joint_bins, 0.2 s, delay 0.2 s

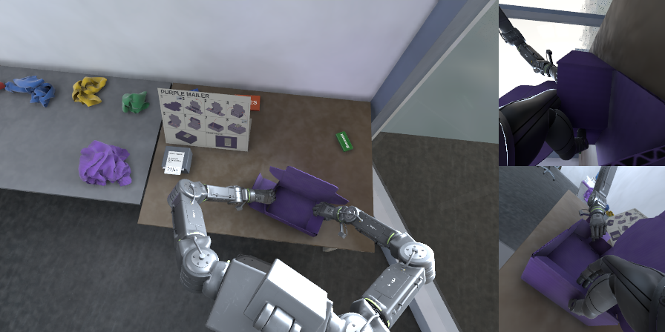R joints 78 35 -129 85 -38 18 100, 457 -120 60, 0 0 -100, 12 99 0, 27, tips 13 20 104, 17 58 105, 4 60 105, -11 58 101, -23 56 92. L joints 54 41 -116 77 56 31 -41, 481 116 32, 68 -31 -67, 12 94 -31, 0, tips 9 -28 92, 17 -39 90, 5 -39 52, -9 -36 47, -18 -35 42. Torso joints 842. Base. Camera 106 72 1374, 32 14 -94, 37 -93 -1

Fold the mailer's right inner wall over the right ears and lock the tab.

128 128 128 128 128 128 128 31 128 127 129 128 128 128 128 128 128 128 128 128 128 128 128 128 128 128 128 128 128 128 0 128 128 128 128 128 128 128 128 128 128 128 128 128 128 128 128 128 128 128
